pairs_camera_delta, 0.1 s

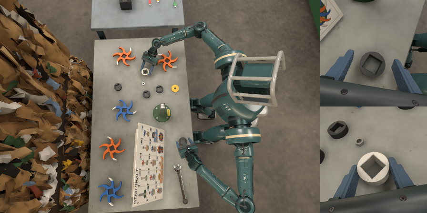R -103 -250 1420, -37 84 39, -89 -45 11, 55. L 148 224 1272, -21 -42 88, 95 -29 8, 72. Base. Camera 1332, 1 -26 -97

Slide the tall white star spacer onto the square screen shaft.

R: position x=+0 y=+0 z=+0 rotation rx=+0.1 ry=+0.0 rz=+0.0 grip=-12 | L: position x=+0 y=+0 z=+0 rotation rx=+0.0 ry=+0.1 rz=+0.1 | base forward=+0 left=+0 turn_left=+0.0
